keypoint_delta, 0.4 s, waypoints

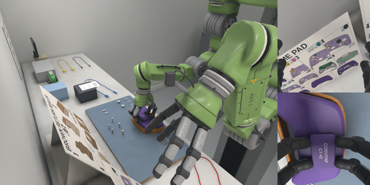R 24 568 708, 0 100 0, -85 0 -52, 32, tips 18 -25 129, 18 23 129, -18 23 129, -18 -24 129. L 45 281 251, -60 76 -26, -5 29 96, 126, tips 18 74 147, 18 -74 147, -18 -74 147, -18 74 147. Base. Camera 622, 0 51 86, 100 0 0

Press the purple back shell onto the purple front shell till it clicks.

R501494501486500492511500507t500501500i500497500m500496500r500504500 L500500501 B500500500
